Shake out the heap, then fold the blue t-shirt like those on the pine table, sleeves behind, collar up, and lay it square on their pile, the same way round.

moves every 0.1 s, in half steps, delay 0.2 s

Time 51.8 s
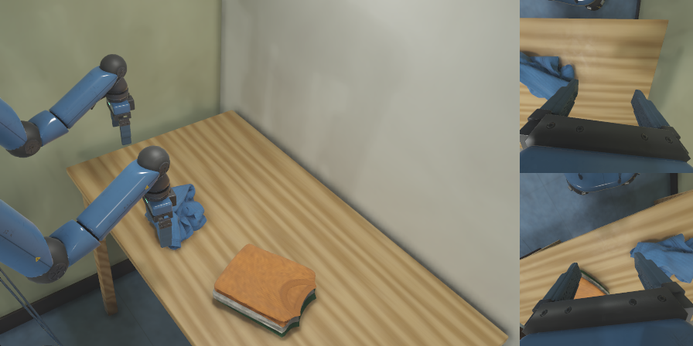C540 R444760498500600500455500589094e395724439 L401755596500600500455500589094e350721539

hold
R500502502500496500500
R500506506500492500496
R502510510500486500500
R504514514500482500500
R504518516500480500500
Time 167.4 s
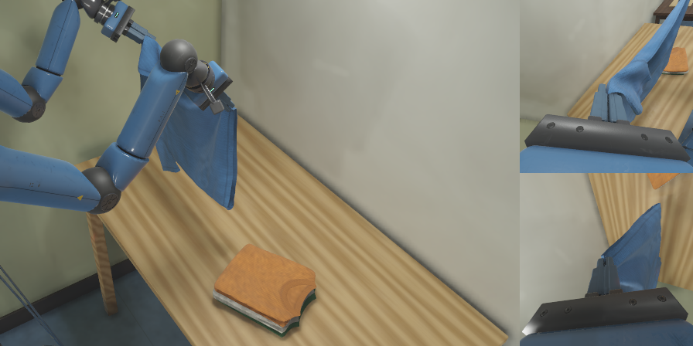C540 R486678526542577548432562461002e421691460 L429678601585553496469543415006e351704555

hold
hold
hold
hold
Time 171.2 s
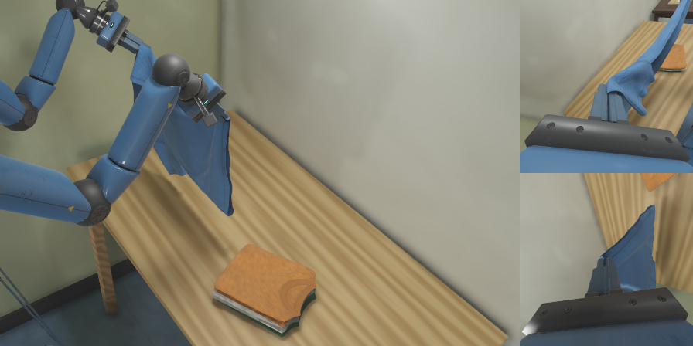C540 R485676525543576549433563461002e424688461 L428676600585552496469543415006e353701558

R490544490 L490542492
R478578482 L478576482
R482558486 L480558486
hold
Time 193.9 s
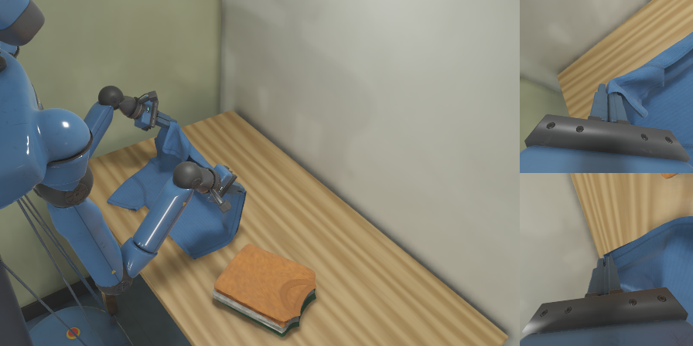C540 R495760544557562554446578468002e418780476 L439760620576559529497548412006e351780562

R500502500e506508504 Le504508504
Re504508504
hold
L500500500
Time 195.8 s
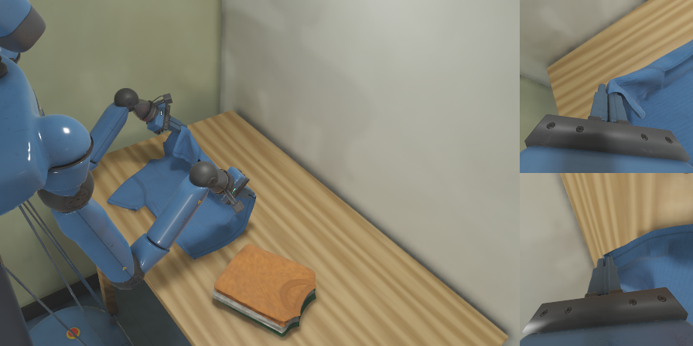C540 R505771551553569549441572462002e425780482 L448771627571565526501537407006e358780568

R528532520492500506500 L526532520490494504500
R526530518492500506500 L524532518488494504500
R524530516494500506500 L522530518488492504500
R522528514494500504500 L520528516490492504500
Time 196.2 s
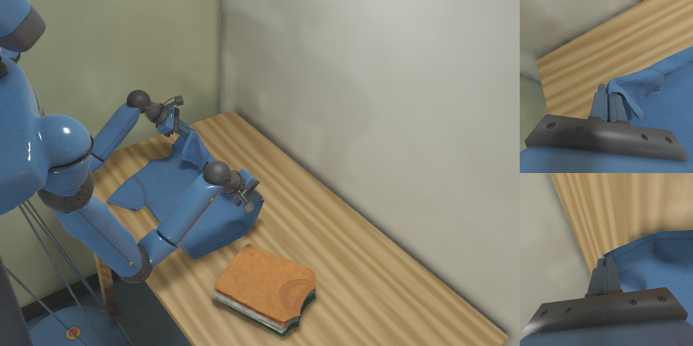C540 R511779556550574545438566458002e430777486 L453779632567570524505528404006e362778571

R520526514494500504500 L518524514490494504500
R518524514494500506500 L516524514490492504500
R518526512492500506500 L516524516490492504500
R520528512492500506500 L518526514490492504500
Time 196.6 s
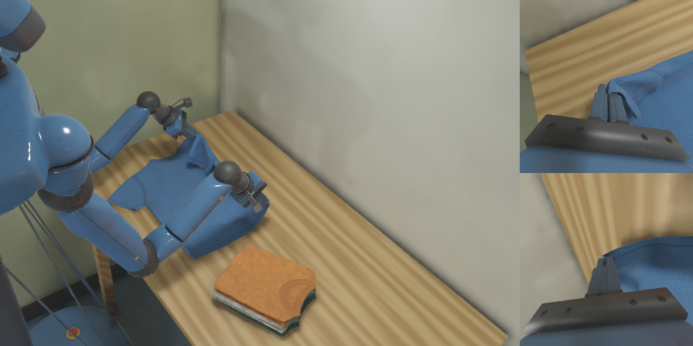C540 R515785559547578541436562455002e433775489 L458785635564574522510521403006e366776575

R520528514492500506500 L518526514490490506500
R520526512494500506500 L518526514490490506500
R518528512494500506500 L516526512488492504500
R518528512492500506500 L516524512488492504500
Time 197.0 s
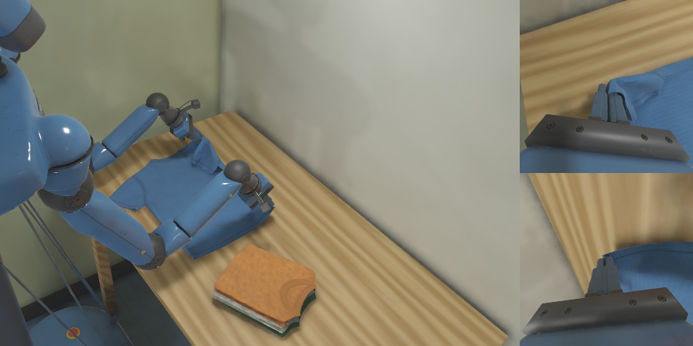C540 R520791562543583536433556451002e438772493 L462791639559578520516513402006e370773578

R516524512492500506500 L514524512490490506500
R516524510494500506500 L514522510490490506500
R516522510494500506500 L512520510490492504500
R514520508494500506500 L512520510492492504500
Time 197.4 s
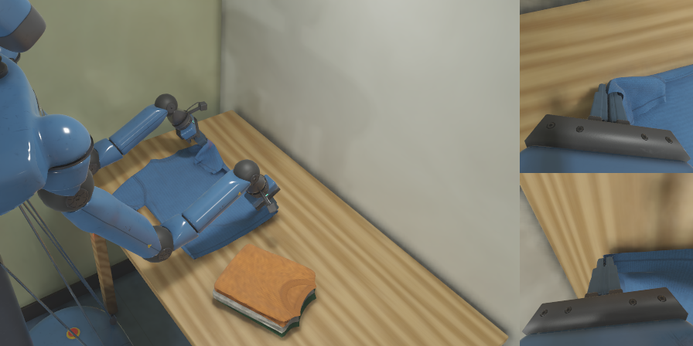C540 R524797565539586531431550448002e442769497 L465797641555582517522505403006e374771581

R510518508494500504500 L510518508492494504500
R508516506496500504500 L508514506494494502500
R508512506496500504500 L506510506494494502500
R506508504 L506508504496496502500
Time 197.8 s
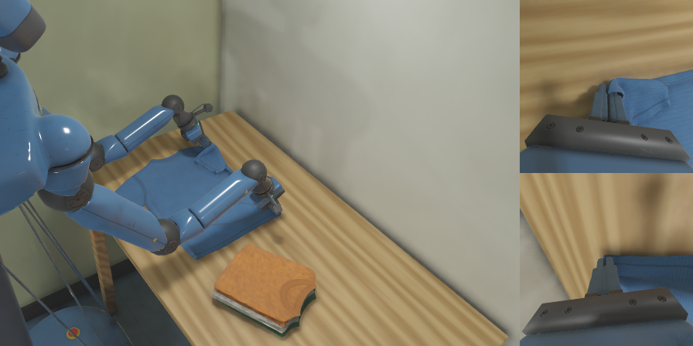C540 R526802567536589528429545446002e446765500 L467801643552584515527500404006e377768584

R504504502
hold
hold
hold
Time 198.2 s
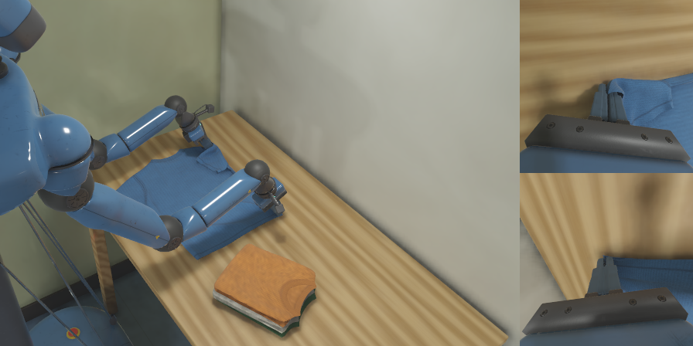C540 R527803567535590527428544446002e447764501 L468802644551585514529499404006e378767584

hold
L500500500498500500505
hold
L500500500500500500508
L500498500
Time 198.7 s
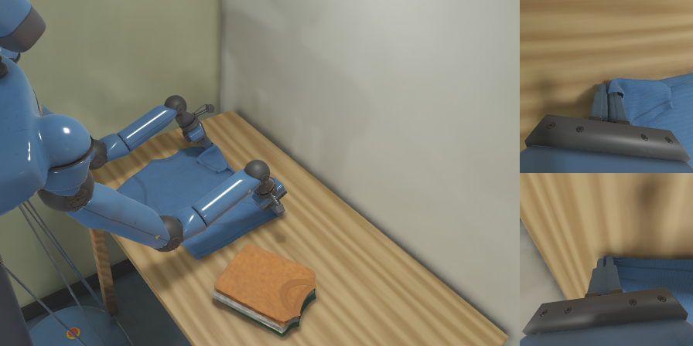C540 R527803567535590527428544446002e447764501 L468802644551585513529498404010e379767585

L500498500500500500506
L500496500
L498496500
L498492502502500500500
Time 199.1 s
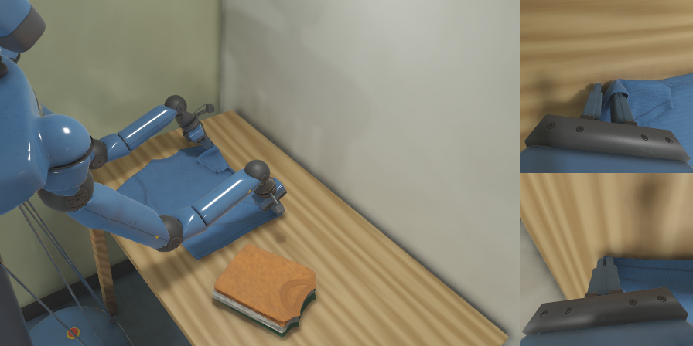C540 R527803567535590527428544446002e447764501 L468802644551585514529498404020e379767585

L496488504502502500503
L494482504502502502500
L492478506504504502500
L492472508506506502500
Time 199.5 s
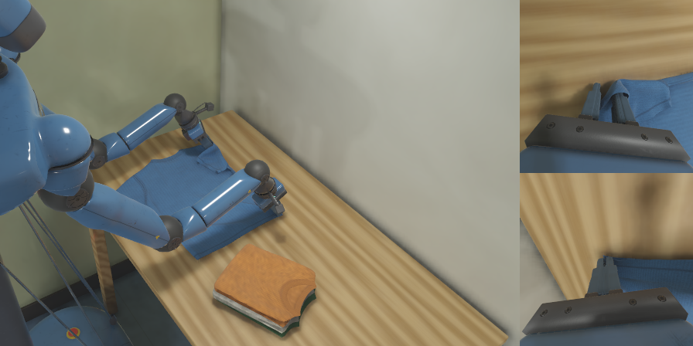C540 R527803567535590527428544446002e447764501 L467799645551585514528499404023e379767585

L490470510508506502503
L488470508508506502500
L488474506508506502500
L490478506510506502500
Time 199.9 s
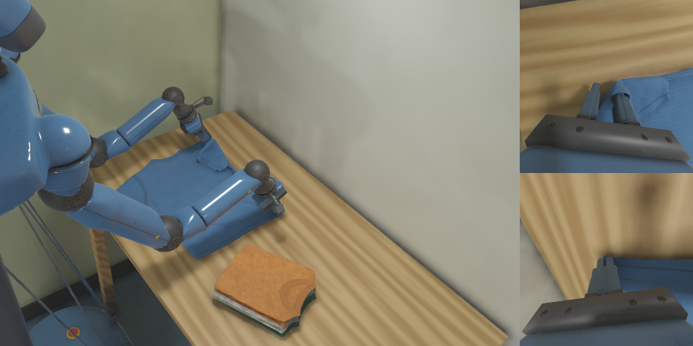C540 R527803567535590527428544446002e447764501 L465793646550585516523505403026e379766586

L490484502510508504503
L490488494510510504500
L490490488512512506500
L490492482516514508500
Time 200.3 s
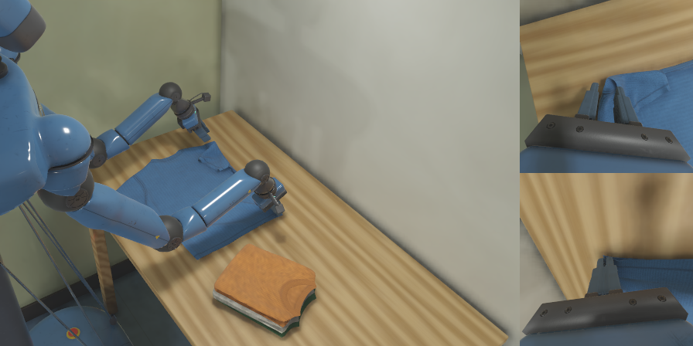C540 R527803567535590527428544446002e447764501 L463789647549585520517513402029e378767585

L490492474518516508500
L488494466520518508500
L489494462522520510504
L489494458522522512500
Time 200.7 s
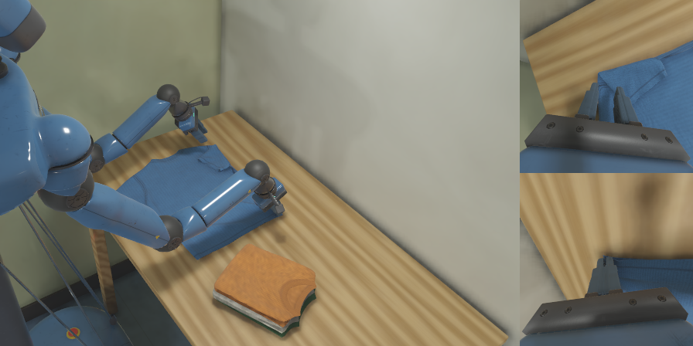C540 R527803567535590527428544446002e447764501 L461787641547585525504527404029e376770580

L489494456524524512505
L489494456526524510500
L489494454524524510500
L491494454522522510500
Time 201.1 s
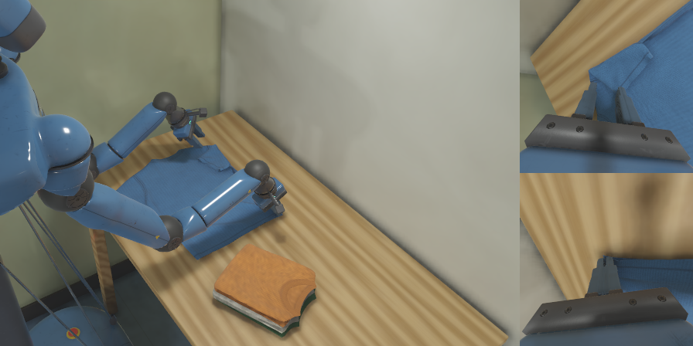C540 R527803567535590527428544446002e447764501 L458786632544583533484544411034e373774573

L491496456522520510500
L493496458522520510500
L495496462518518510503
L494498468516514508500
